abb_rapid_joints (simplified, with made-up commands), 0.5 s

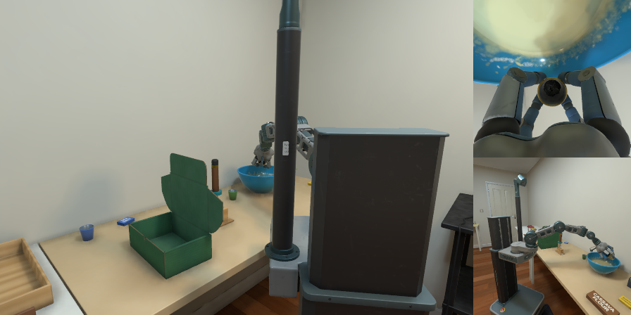R joints 0 -28 61 51 15 23 -24, 869 259 152, 72 11 -68, 49 61 62, 40, tips 0 -28 158, 29 0 157, 0 31 158, -31 0 157. Torso joints 578. Base. Camera -740 189 504, 97 13 -20, 13 -99 0
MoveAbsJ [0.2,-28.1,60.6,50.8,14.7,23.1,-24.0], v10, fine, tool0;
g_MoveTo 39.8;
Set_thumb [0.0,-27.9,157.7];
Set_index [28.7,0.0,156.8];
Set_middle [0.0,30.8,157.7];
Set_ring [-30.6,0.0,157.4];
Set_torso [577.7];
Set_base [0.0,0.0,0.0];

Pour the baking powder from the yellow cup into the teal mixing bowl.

MoveAbsJ [11.0,-46.2,57.9,71.8,26.0,-18.8,-25.6], v200, fine, tool0;
g_MoveTo 24.8;
Set_thumb [0.0,-20.9,155.7];
Set_index [21.7,2.0,153.8];
Set_middle [-4.0,15.8,151.7];
Set_ring [-15.6,2.0,151.5];
Set_base [0.1,0.0,0.0];
